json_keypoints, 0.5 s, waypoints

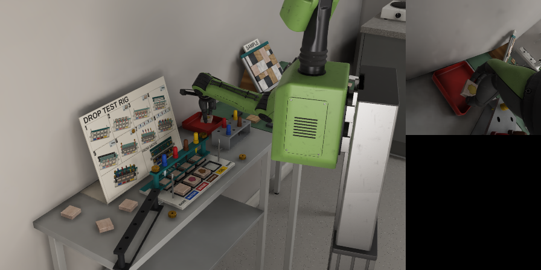R 495 -592 52, -4 -5 -100, 12 -99 4, 39, tips 15 21 124, 24 75 126, 6 75 125, -10 43 56. Base. Camera -37 1208 972, 26 -84 -47, -96 -29 0
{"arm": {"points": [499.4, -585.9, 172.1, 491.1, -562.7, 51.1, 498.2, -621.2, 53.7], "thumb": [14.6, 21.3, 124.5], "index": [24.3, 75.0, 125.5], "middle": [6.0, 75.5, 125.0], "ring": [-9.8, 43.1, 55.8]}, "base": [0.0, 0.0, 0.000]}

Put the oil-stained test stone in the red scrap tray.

{"arm": {"points": [500.3, -584.9, 149.2, 492.1, -569.2, 28.4, 499.5, -612.8, 30.4], "thumb": [16.4, 39.1, 120.6], "index": [22.7, 65.7, 123.4], "middle": [6.2, 68.1, 123.1], "ring": [-9.8, 43.1, 55.7]}}
